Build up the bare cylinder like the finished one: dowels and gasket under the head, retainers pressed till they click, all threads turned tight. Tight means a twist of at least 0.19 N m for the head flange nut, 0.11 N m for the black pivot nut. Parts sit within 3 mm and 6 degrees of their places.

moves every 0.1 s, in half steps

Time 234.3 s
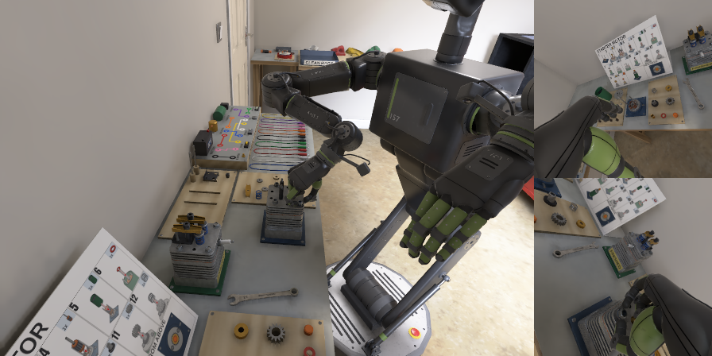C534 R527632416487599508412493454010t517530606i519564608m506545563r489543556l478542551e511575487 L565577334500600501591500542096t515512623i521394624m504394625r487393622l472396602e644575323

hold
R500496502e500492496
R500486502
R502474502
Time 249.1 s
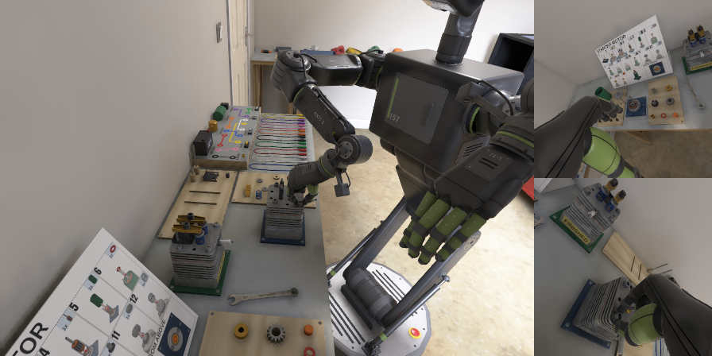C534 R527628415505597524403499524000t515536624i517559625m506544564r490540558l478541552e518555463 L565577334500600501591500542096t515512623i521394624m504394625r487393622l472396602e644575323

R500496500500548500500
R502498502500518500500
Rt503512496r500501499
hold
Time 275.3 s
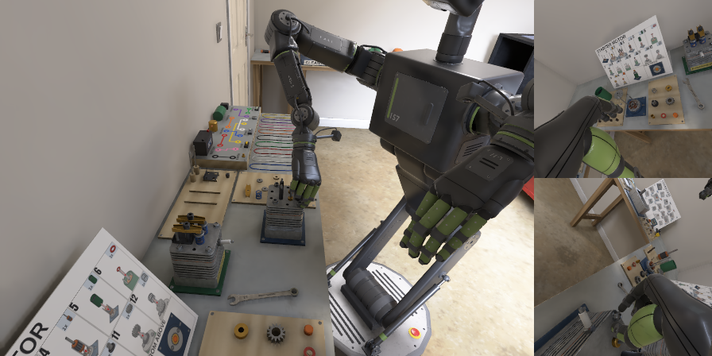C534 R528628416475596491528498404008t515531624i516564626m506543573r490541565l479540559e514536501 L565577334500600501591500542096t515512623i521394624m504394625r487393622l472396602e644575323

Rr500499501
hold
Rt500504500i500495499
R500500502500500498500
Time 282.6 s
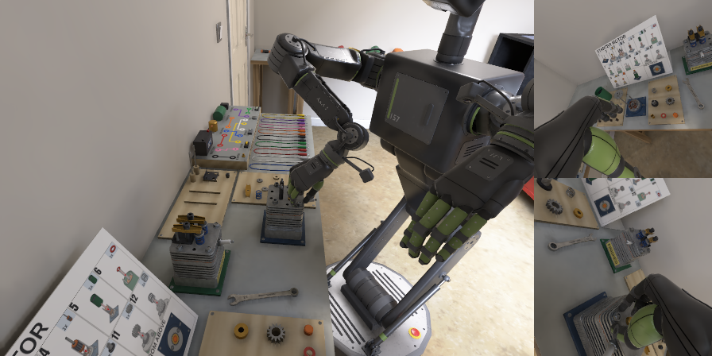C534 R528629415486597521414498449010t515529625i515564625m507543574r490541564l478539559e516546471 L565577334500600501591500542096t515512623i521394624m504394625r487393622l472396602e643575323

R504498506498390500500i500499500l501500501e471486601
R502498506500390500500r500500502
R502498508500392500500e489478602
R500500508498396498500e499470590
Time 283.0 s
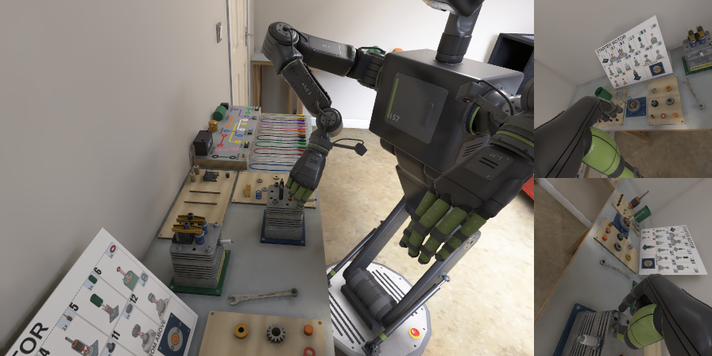C534 R528629416474597504479499402009t515530624i515564625m507543575r491541566l479539559e512543493 L565577335500600501591500542096t515512623i521394624m504394625r487393622l472396602e644575323

R498498506498406498500e510460558
R496498506498422500500
R496498502498452500500
hold
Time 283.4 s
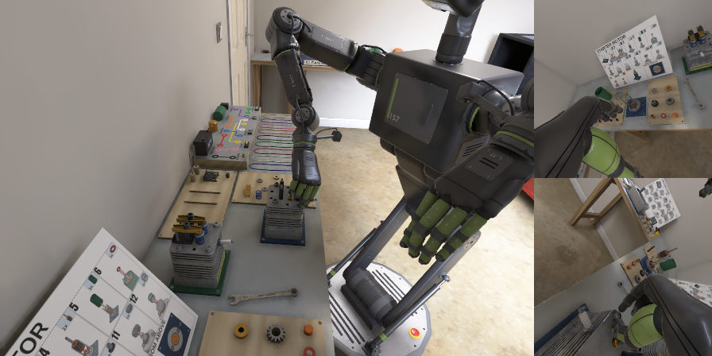C534 R528629416475596491527498404009t515530624i515564625m507543575r491541566l479539559e514534500 L565577334500600501591500542096t515512623i521394624m504394625r487393622l472396602e644575323

R500498502500498498500
hold
R500498504500500500500
Rt500503500i500496500
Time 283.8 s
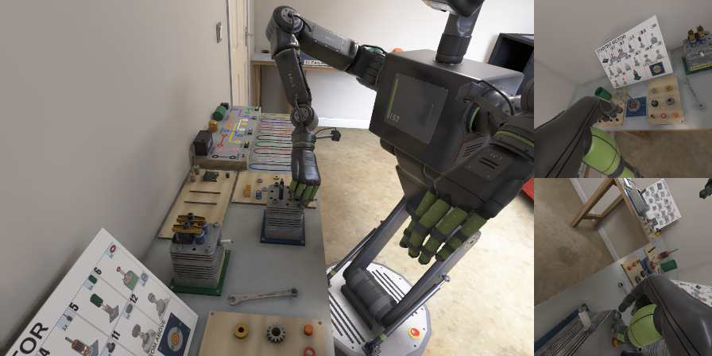C534 R527629416476597491527498404009t515530624i515564625m507543575r491541566l479539559e515533499 L565577334500600501591500542096t515512623i521394624m504394625r487393622l472396602e644575323

Rt500505500i500495500
hold
Rt500501499i500497499m500500499
Rt501504498i501493497m500500498r500500498l500500499
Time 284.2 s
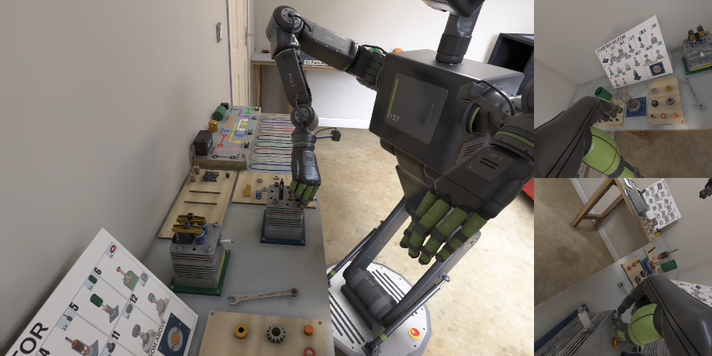C534 R527628416476597491527498404003t515534624i515560626m507543574r491541566l479539559e515533499 L565577334500600501591500542096t515512623i521394624m504394625r487393622l472396602e644575323

R502500502500522500500t501509497i502489496m500500497r499500497l500500497
R502500502500548500500t501511496i502487495m500500497
R502498502500572500500m500500497r500500497e483552485
R500498500500586500500m500500497r500500497l501501498
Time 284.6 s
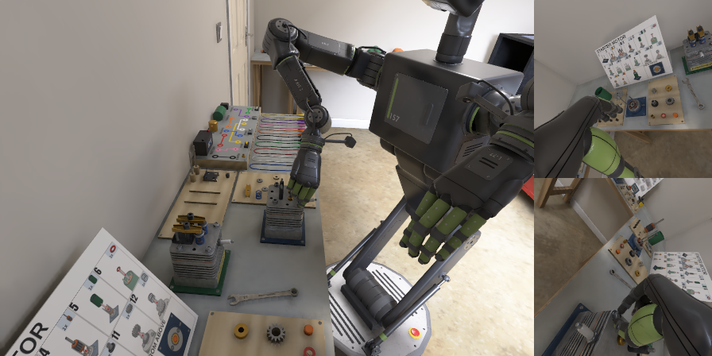C534 R528628415475597502487498401000t514537622i516559625m507544571r490541562l479540556e512541499 L565577335500600501591500542096t515512623i521394624m504394625r487393622l472396602e644575323

R500498498500594500500t502509498i502487496m500500497l501501498e496532428
R502500500500596502500t502507498i502488496m500500497r500500497l500501498
R502504502500594502500t501498501i500497499m500500497l500500498e513524404
R500506502500594500500t501499500i500498499m500500497r500501498l500500498
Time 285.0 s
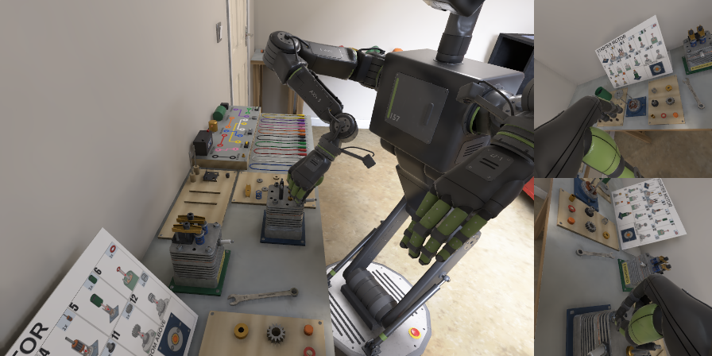C534 R527628415481597517426497433000t514541622i517554623m507544567r490541559l479540554e513547482 L565577334500600501591500542096t515512623i521394624m504394625r487393622l472396602e644575323

R500504502500594500500t501501500i500497499m500501498e521528415
R500504502502594500500t502502500i501496499m500501498r500501499l500501499
R500504502502594498500t502504499i501495498r500501499
R500506502500592498500t502505498i501494498r500501498l500501499e522524445
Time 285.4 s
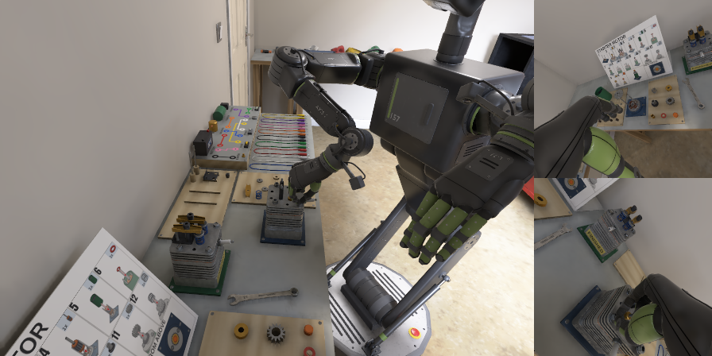C534 R527628415498597524400498497000t515541622i517553623m507545565r490542558l478541552e516553468 L565577334500600501591500542096t515512623i521394624m504394625r487393622l472396602e643575323

R500506504500582498500t501507498i501492498m500500498e524502451
R502508504500568500500l500500499
R502508504500542500500i501493497r499501499
R504508504500518498500i501493497
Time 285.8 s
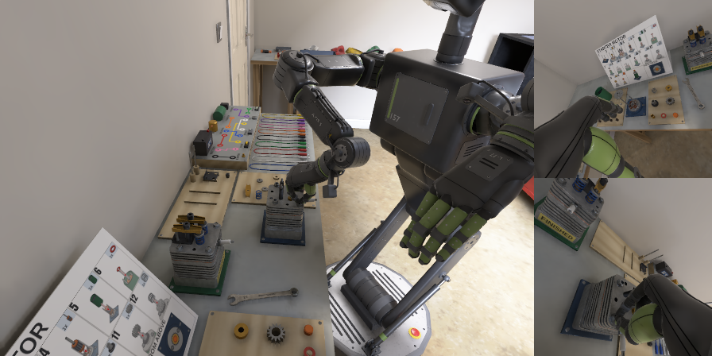C534 R527627415507597523407498538000t514541622i517552623m507545563r490543556l478541551e520554461 L565577334500600501591500542096t515512623i521394624m504394625r487393622l472396602e643575323

R504508504500504498500t502503499i501496498
Rt501501500i500497500
Ri500498500
Rt501499500i500501500m499499502r500499502l501500501
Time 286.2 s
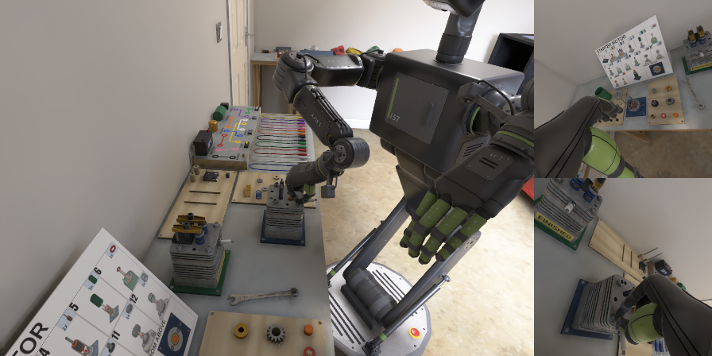C534 R527628415508597523408498538000t515541622i517552624m507545563r489543556l478541551e520555461 L565577334500600501591500542096t515512623i521394624m504394625r487393622l472396602e643575323

Rt500494501i499506501m499499507r501499505l501499504
Rt500490502i499510501m500499506r501499506l501498506
Rt500489502i499511502m500500508r500498507l500499504
Ri498511502r500498505
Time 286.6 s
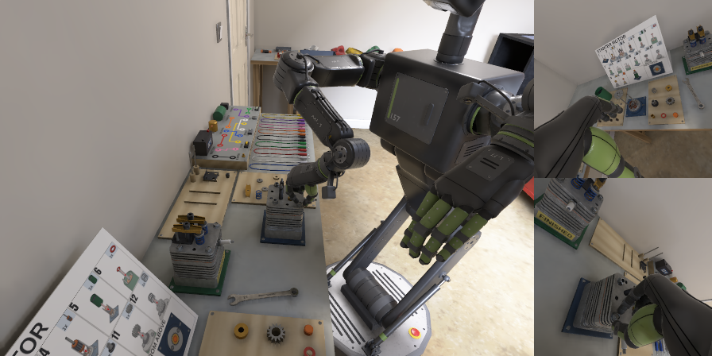C534 R527628415508597523408499538006t515532624i516561625m506544572r490541563l479540557e520555461 L565577334500600501591500542096t515512623i521394624m504394625r487393622l472396602e644575323

Ri499508502m500499503l500500502
Rt500499500i499502500m500500502r500500502
R502496502i500499500r500500501l500500502
R502484502l500500501
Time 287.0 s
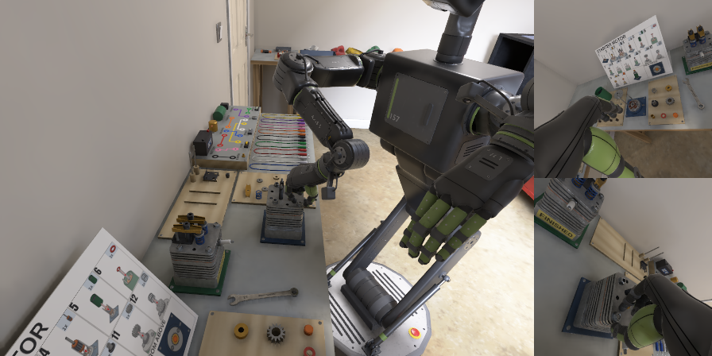C534 R527628415508597523408499538010t515530624i515564626m506544574r490540566l479540559e520555461 L565577334500600501591500542096t515512623i521394624m504394625r487393622l472396602e643575323

R502466502e504466502
R500448504500496500500t500501500l500499501e508446502
R502438506500490500500e504452510
R504454510500470500500e495468522
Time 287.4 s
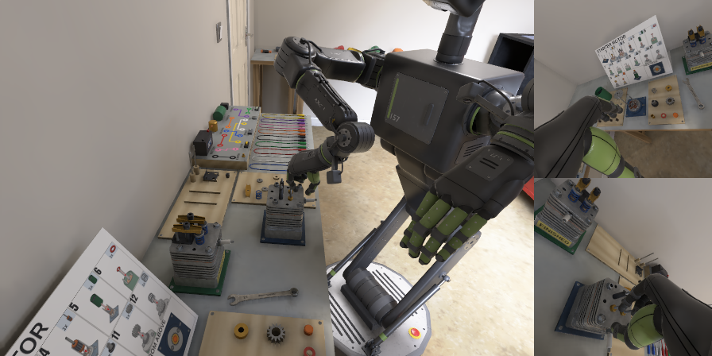C534 R528618415507597524405499532009t515530624i515564626m506544575r490540566l478539560e521546462 L565577334500600501591500542096t515512623i521394624m504394625r487393622l472396602e644575323

R504478514500446500500
R503492516500434500500
R503500518500430500500
R505500520500428500500
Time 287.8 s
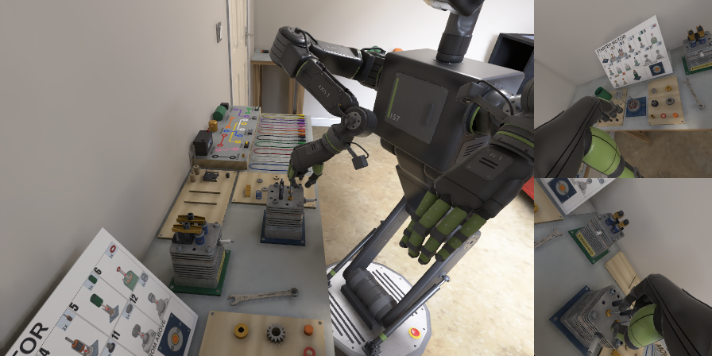C534 R528616418494597524402498482008t515531624i515564626m506544575r490540566l478539560e518542471 L565577334500600501591500542096t515512623i521394624m504394625r487393622l472396602e644575323

R507500520500430500500e486482556
R505500518500430500500e486482564
R505500518500430500500e484484575
R503500520500430500500e487492580
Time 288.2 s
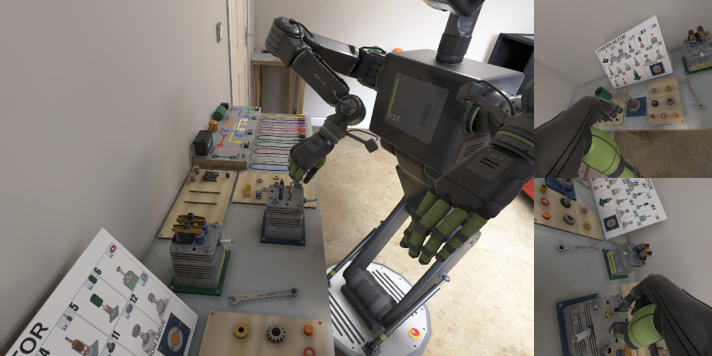C534 R528617422482597518424498435008t515531624i515564626m506544575r490540566l478539560e514538485 L565577334500600501591500542096t515512623i521394624m504394625r487393622l472396602e644575323

R503500520500428500500e489498588
R503500520498428500500e493502596
R505500522498430500500e499502596
R505500520500430498500
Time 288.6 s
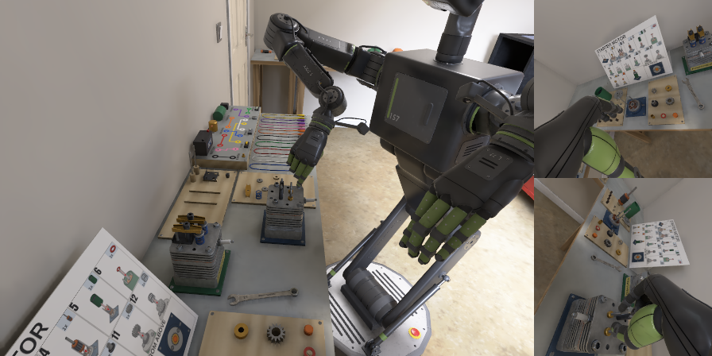C534 R528617425475597506469498405008t515531624i515564626m506544575r490540566l478539560e513538505 L565577335500600501591500542096t515512623i521394624m504394625r487393622l472396602e644575323

R503498518500430498500
R501500518500428500500
R503500520500430500500
R502498514500444500500
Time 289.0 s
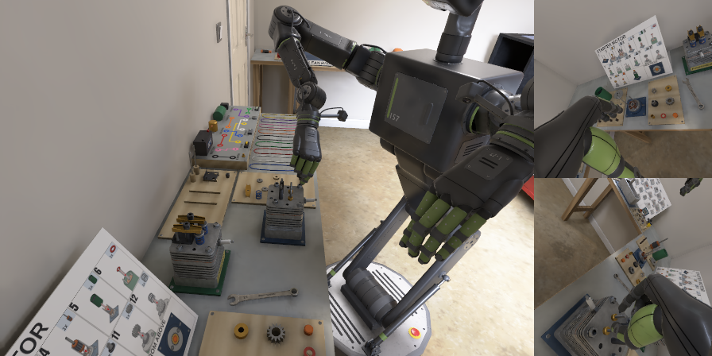C534 R528617429475597494520499402008t515531624i515564626m506544575r490540566l478539560e517535519 L565577335500600501591500542096t515512623i521394624m504394625r487393622l472396602e644575323

R502498508498462500500
R502500506500472498500
R502498508500474498500e527436461
R498496504498476502500e510478488
